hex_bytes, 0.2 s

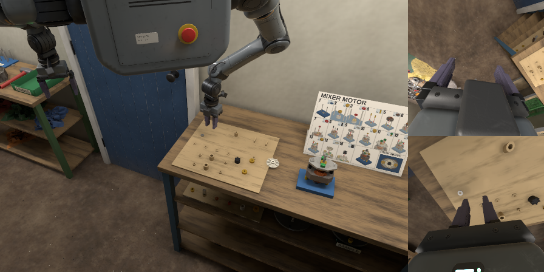R 23 890 1111, 0 100 0, 83 0 -55, 31. L -564 611 972, 0 100 0, 98 0 22, 94. Base. Camera 995, -1 66 76, 100 1 0

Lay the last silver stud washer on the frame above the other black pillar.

80462F9997F97F9820ABF800800800800800800000800800800
